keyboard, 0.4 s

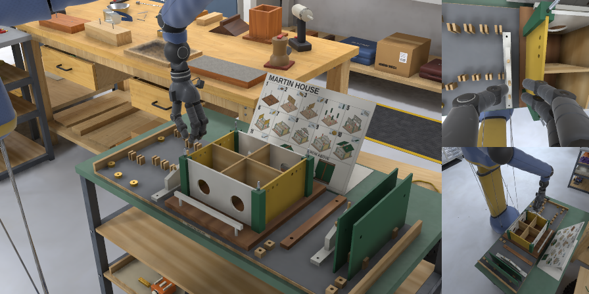R -121 786 1503, 9 99 -11, 68 -14 -72, 26, tips 0 -25 177, 15 23 178, -15 23 178. Base. Camera 968, -1 49 87, 100 3 0

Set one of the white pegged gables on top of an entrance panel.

> a11 f29 s1 q4 x1
